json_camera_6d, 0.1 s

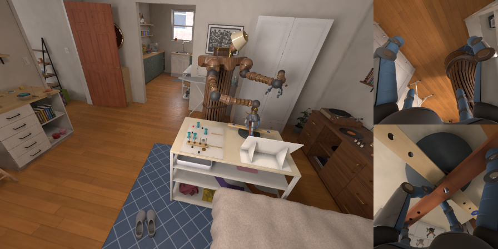R 701 40 1691, 4 87 49, 95 12 -30, 33, tips 0 -26 178, 140 0 162, 0 27 178, -141 0 162. L 1204 -424 2155, -6 85 53, 6 53 -84, 195, tips 0 110 179, 110 0 179, 0 -110 179, -110 0 179. Base. Camera 1790, 6 -85 -53
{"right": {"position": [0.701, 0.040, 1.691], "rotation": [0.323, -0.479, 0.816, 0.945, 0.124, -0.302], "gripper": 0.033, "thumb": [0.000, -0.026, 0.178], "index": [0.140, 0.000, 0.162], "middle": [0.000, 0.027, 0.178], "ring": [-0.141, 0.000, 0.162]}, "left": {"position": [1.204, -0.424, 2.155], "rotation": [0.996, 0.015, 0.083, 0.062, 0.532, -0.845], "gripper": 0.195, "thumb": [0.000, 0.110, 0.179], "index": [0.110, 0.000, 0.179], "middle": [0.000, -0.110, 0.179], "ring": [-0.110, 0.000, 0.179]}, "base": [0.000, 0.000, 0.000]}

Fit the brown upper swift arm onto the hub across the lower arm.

{"right": {"position": [0.700, 0.043, 1.693], "rotation": [0.323, -0.480, 0.815, 0.945, 0.121, -0.303], "gripper": 0.018, "thumb": [0.000, 0.001, 0.161], "index": [0.133, 0.000, 0.168], "middle": [0.000, -0.012, 0.151], "ring": [-0.133, 0.000, 0.168]}, "left": {"position": [1.204, -0.424, 2.155], "rotation": [0.996, 0.015, 0.083, 0.062, 0.532, -0.845], "gripper": 0.195, "thumb": [0.000, 0.110, 0.179], "index": [0.110, 0.000, 0.179], "middle": [0.000, -0.110, 0.179], "ring": [-0.110, 0.000, 0.179]}, "base": [0.000, 0.000, 0.000]}
